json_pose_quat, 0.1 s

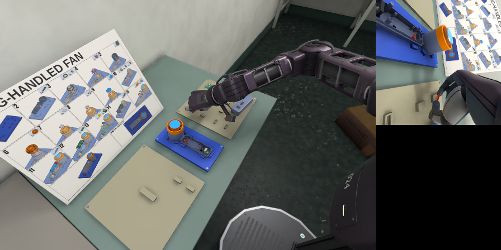R 538 -168 23, 27 -38 -88, 81 58 0, 5, tips 15 27 90, 15 50 91, 6 38 53, -8 35 47, -18 35 43. Base. Camera 290 247 561, 35 -50 -79, -83 -55 -2
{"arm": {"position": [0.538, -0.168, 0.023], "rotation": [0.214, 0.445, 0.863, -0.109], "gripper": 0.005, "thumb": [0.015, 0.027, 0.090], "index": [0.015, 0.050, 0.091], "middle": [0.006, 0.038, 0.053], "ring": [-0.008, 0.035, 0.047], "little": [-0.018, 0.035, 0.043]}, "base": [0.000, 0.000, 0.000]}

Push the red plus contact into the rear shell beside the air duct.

{"arm": {"position": [0.540, -0.167, 0.024], "rotation": [0.182, 0.522, 0.826, -0.113], "gripper": 0.000, "thumb": [0.016, 0.033, 0.087], "index": [0.016, 0.044, 0.088], "middle": [0.006, 0.037, 0.053], "ring": [-0.008, 0.035, 0.048], "little": [-0.018, 0.035, 0.042]}}
